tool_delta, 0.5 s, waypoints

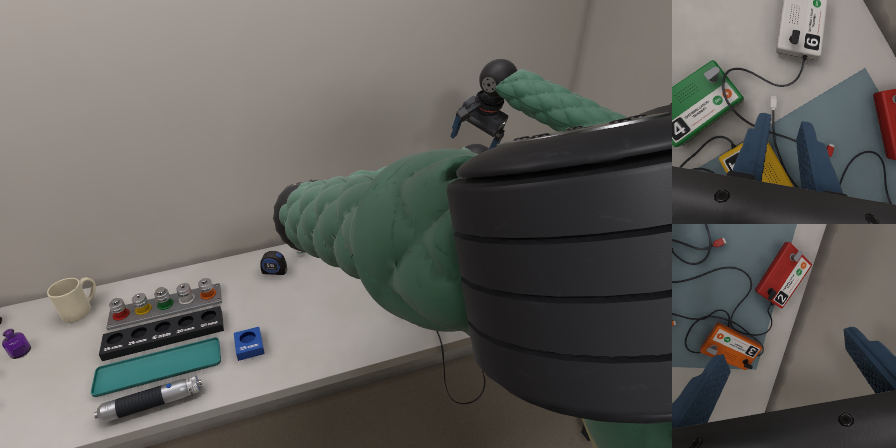R 327 535 1189, -16 93 33, -69 -34 64, 103. L 194 671 1029, -42 88 25, 46 -4 89, 25. Camera 845, -4 54 84, 100 8 0

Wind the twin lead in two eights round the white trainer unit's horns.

R499505503500499496500 L496504499501501507500
